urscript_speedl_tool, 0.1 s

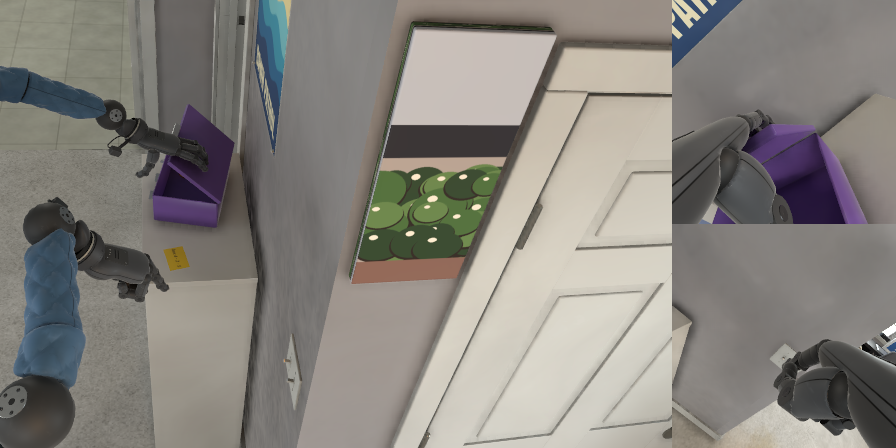R -217 966 768, 0 100 0, 97 0 25, 0, tips 35 77 94, 29 106 123, 6 40 65, -13 38 59. L -243 1193 1354, 21 98 4, -97 21 -15, 96, tips 17 37 106, 32 -129 106, 6 -131 107, -20 -130 104. Camera 1336, 10 69 71, 99 -15 0

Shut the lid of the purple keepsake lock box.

speedl(in_tool([0.001, 0.000, 0.000, 0.00, 0.00, 0.00]), a=5) # right
rq_move(255) # right
set_thumb([0.000, 0.000, 0.000]) # right
set_index([0.000, 0.000, 0.000]) # right
set_middle([0.000, 0.000, 0.000]) # right
set_ring([0.000, 0.000, 0.000]) # right
speedl(in_tool([-0.014, 0.088, 0.050, -0.42, 0.00, -0.01]), a=5) # left
rq_move(0) # left
set_thumb([0.000, 0.000, 0.000]) # left
set_index([0.000, 0.000, 0.000]) # left
set_middle([0.000, 0.000, 0.000]) # left
set_ring([0.000, 0.000, 0.000]) # left
